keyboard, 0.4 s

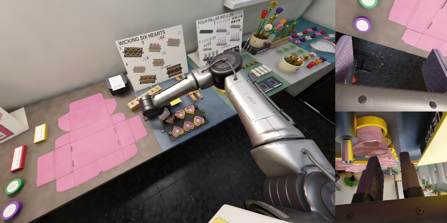R 16 567 353, 57 76 30, -46 -1 89, 25. L -603 358 49, 0 100 0, 79 0 61, 94. Camera 1402, 0 85 53, 100 0 0

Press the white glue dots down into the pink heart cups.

R> a7 f22 s2
